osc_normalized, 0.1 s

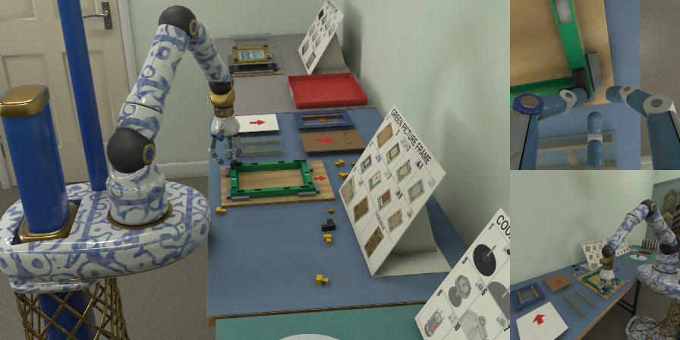R 284 420 50, 2 0 -100, -76 65 -2, 27, tips 0 -19 144, 19 12 146, -20 12 146. Base. Camera 288 -1356 901, 4 89 -45, 100 -6 -4

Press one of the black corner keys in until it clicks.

[-0.004, -0.001, -0.014, 0.000, 0.000, 0.000, 0.57, 0.000, 0.000, 0.000, 0.000, 0.000, 0.000, 0.000, 0.000, 0.000, 0.000, 0.000, 0.000]
